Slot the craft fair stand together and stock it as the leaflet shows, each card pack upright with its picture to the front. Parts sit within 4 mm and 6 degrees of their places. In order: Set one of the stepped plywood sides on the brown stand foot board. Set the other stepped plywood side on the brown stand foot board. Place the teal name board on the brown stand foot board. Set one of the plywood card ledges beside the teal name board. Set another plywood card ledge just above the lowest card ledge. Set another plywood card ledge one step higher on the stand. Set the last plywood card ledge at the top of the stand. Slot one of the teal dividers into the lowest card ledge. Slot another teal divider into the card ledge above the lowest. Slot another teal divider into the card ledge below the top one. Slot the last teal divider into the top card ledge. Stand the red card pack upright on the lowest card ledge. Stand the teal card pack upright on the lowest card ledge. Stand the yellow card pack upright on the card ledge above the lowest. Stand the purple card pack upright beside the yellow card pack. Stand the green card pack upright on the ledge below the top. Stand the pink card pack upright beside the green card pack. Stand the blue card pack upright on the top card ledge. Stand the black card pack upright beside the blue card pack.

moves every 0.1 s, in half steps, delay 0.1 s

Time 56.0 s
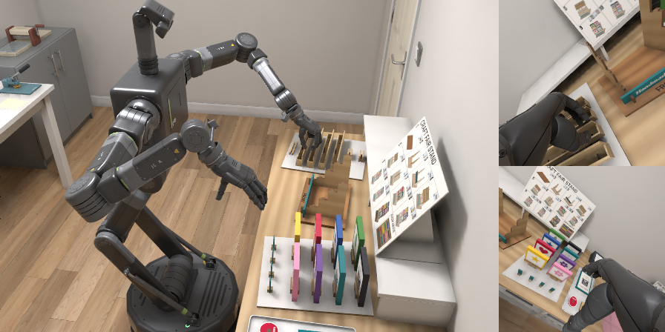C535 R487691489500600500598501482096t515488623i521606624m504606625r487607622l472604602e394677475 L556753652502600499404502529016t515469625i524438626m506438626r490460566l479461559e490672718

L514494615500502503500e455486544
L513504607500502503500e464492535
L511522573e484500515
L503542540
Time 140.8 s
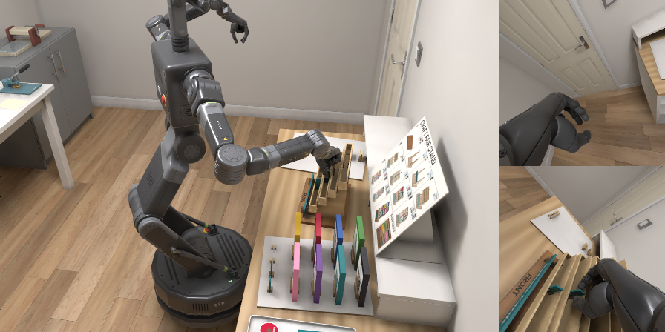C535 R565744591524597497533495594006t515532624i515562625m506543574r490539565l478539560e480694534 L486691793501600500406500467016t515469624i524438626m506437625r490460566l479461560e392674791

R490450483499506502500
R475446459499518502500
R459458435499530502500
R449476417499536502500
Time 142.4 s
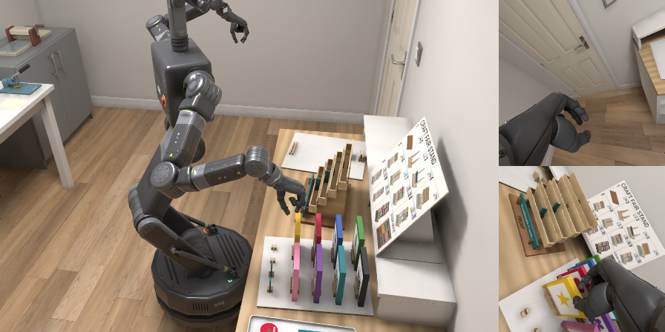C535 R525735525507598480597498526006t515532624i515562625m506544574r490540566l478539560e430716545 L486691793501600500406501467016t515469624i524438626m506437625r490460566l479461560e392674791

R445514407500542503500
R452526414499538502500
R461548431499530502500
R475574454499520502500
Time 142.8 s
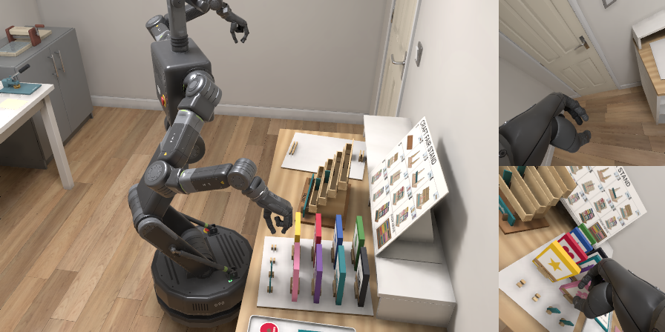C535 R513739506500598480600500497006t515532624i515562625m506544574r490540566l478539560e425716548 L486691793501600500406500467016t515469624i524438626m506437625r490460566l479461560e392674791

R487584478499510502500
R496578492
R500550500
R503524502
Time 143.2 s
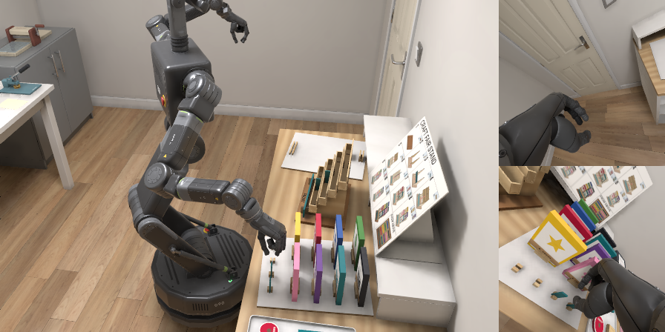C535 R509753500497598480599500487006t515532624i515562625m506544574r490540566l478539560e424721552 L486691793501600500406500467016t515469624i524438626m506437625r490460566l479461560e392674791

hold
hold
R502498501
R502500501
R502512501
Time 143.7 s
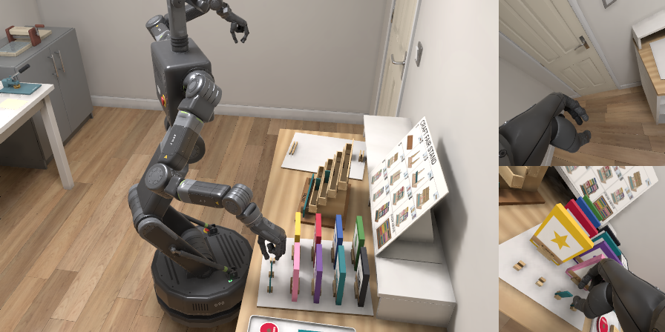C535 R509757500497598479599500488006t515532624i515562625m506544574r490540566l478539560e424722553 L486691793501600500406500467016t515469624i524438626m506437625r490460566l479461560e392674791

R502524501
R502530501500498500500
R502530501
R502528501
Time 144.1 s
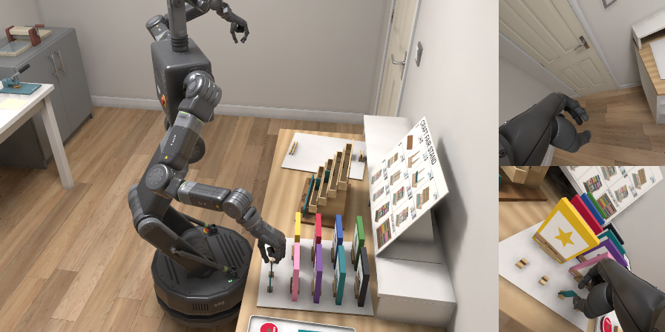C535 R509761500497598479599500488006t515532624i515562625m506544574r490540566l478539560e424724554 L486691793501600500406500467016t515469624i524438626m506437625r490460566l479461560e392674791

R502524501
R503516500
hold
hold
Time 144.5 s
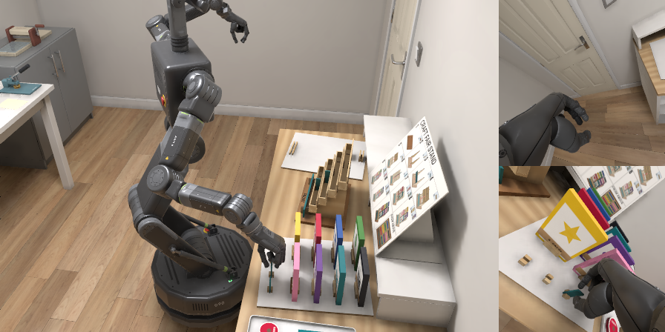C535 R509766500497598479599500488006t515532624i515562625m506544574r490540566l478539560e425725555 L486691793501600500406500467016t515469624i524438626m506437625r490460566l479461560e392674791

Rt500501500i500497500
Rt500504500i500495500
Ri501495500
R502498501i501494500
Rt500503500i501495500
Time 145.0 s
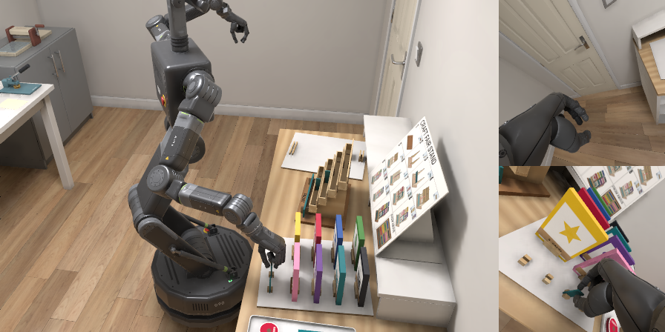C535 R509766500497598479599500488001t515535624i516558626m506544574r490540566l478539560e425725555 L486691793501600500406500467016t515469624i524438626m506437625r490460566l479461560e392674791

Rt500503501i500495500
Rt500503500i500495499
Rt500501500i500497499
Rt500504498i501495498m500500499l501500499
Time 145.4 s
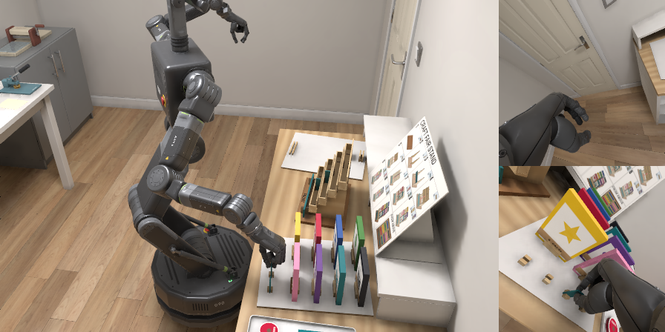C535 R509766500498598479599500488000t515537625i516554626m506544574r490540566l478539560e425725555 L486691793501600500406500467016t515469624i524438626m506437625r490460566l479461560e392674791

Rt501509497i502491497m500500497r500500497l501500497
Rt501512496i502489496
Rm500500497r500500497
Ri502488495m500500497r500500497l501500498
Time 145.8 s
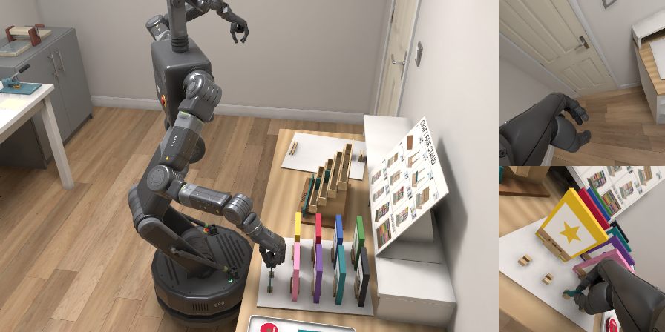C535 R509766500497598479599500488000t515538624i517552626m506544572r490540564l479539557e425725555 L486691793501600500406500467016t515469624i524438626m506437625r490460566l479461560e392674791

Rm500500497l501501498
Ri502489496m500500497r500500497l501501498
Ri501489496m500500497r500500497l500500498
R502490501
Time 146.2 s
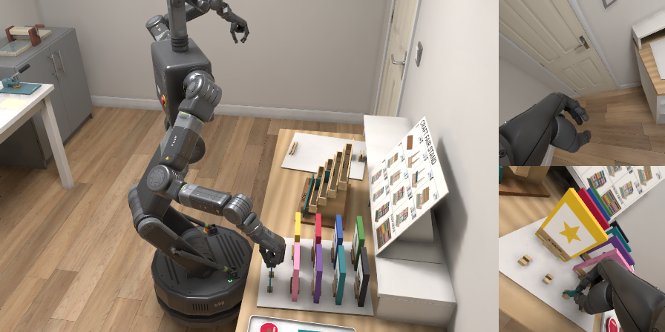C535 R509766500498598479599500488000t515538624i518552626m506544568r490540560l479540555e425725555 L486691793501600500406500467016t515469624i524438626m506437625r490460566l479461560e392674791

R500474500m500500497r500501497l500500498
R500452500
R502434501m500500497l500501498
R504414501
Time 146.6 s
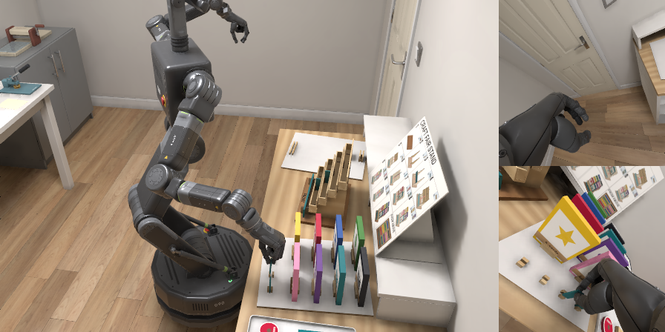C535 R509760500498598479599500488000t515538624i517552626m506544565r491541557l479540552e424724554 L486691793501600500406500467016t515469624i524438626m506437625r490460566l479461560e392674791

R503398500m500501498r499501499l500501499
R508390509500496500500
R518400526500490500500e522484477
R533416547500480500500t502511496r500502499l500501499e532496481
